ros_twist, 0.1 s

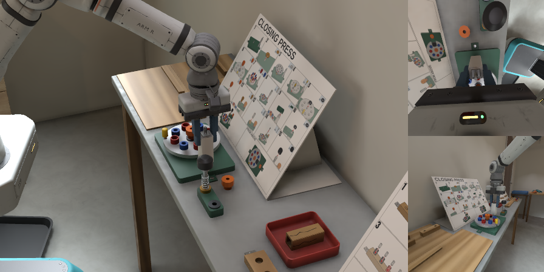R 642 -67 91, 1 -1 -100, -93 -36 0, 29. Camera 666 -1383 991, -2 83 -56, 100 1 -2

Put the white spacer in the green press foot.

twist: {linear: {x: 0.002, y: -0.002, z: -0.048}, angular: {x: 0.00, y: 0.00, z: 0.00}}
gripper: {position: 0.000}
